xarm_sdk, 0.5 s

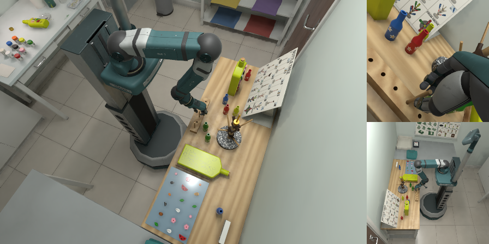R 366 80 99, 0 0 -100, 98 21 0, 16, tips 16 31 125, 21 62 125, 4 62 126. Base. Camera 550 -421 1163, -21 35 -91, 91 41 -6
arm.set_servo_cartesian([366.0, 80.3, 98.9, -179.9, 0.0, 101.9])
arm.set_gripper_position(139)
arm.move_thumb(15.6, 31.2, 124.5)
arm.move_index(20.9, 62.0, 125.4)
arm.move_middle(3.7, 61.7, 125.8)
base.move(0.0, 0.0, 0.0)

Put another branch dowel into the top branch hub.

arm.set_servo_cartesian([366.1, 80.3, 99.0, -179.9, 0.0, 101.9])
arm.set_gripper_position(3)
arm.move_thumb(14.7, 40.5, 124.6)
arm.move_index(21.0, 52.0, 125.5)
arm.move_middle(3.6, 50.7, 125.3)
